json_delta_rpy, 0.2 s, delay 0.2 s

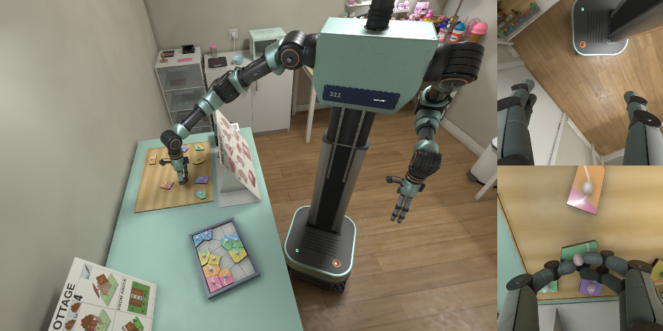R 312 -671 52, 0 0 -100, -88 -48 0, 5, tips 0 -14 130, 12 11 131, -12 6 129. L 172 242 85, 0 -3 -100, -100 7 0, 126, tips 0 75 145, 12 -74 147, -12 -74 147. Base. Camera 960 -30 930, -66 -30 -69, -37 93 -5

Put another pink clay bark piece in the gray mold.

{"right": {"position": {"x": 41.8, "y": 27.6, "z": 13.6}, "rotation": {"roll": 0.0, "pitch": 0.0, "yaw": 13.6}, "grip": 0.00, "index": {"index_x": 0.0, "index_y": -0.9, "index_z": -0.2}}}
